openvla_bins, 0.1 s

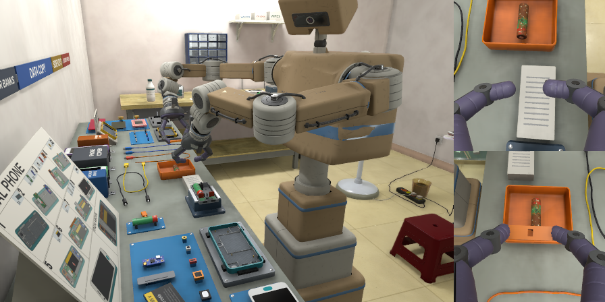R -190 -43 1209, 20 91 -36, -95 10 -29, 40, tips 0 -28 145, 0 29 146. L -122 35 1055, -28 57 77, 91 -9 39, 26, tips 0 21 130, 0 -21 131. Base. Camera 460, 0 -95 -32

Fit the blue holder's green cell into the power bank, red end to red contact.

128 128 128 128 128 128 51 128 128 128 128 128 128 125 130 121 131 115 129 53 128 128 128 128 128 128 128 128 128
